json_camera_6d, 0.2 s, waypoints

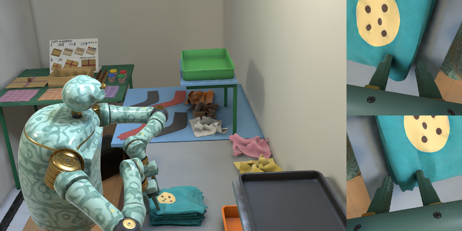R -82 361 1581, 32 79 51, 94 -31 -11, 39. L -88 315 1696, 33 90 27, -94 32 8, 39. Base. Camera 1027, -5 -92 -40
{"right": {"position": [-0.082, 0.361, 1.581], "rotation": [-0.069, -0.521, 0.851, 0.944, -0.311, -0.114], "gripper": 0.039}, "left": {"position": [-0.088, 0.315, 1.696], "rotation": [0.017, 0.279, -0.960, -0.943, 0.324, 0.077], "gripper": 0.039}, "base": [0.000, 0.000, 0.000]}

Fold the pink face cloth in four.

{"right": {"position": [-0.087, 0.352, 1.577], "rotation": [-0.064, -0.516, 0.854, 0.955, -0.281, -0.098], "gripper": 0.042}, "left": {"position": [-0.094, 0.306, 1.693], "rotation": [0.022, 0.290, -0.957, -0.954, 0.292, 0.066], "gripper": 0.042}, "base": [0.000, 0.000, 0.000]}
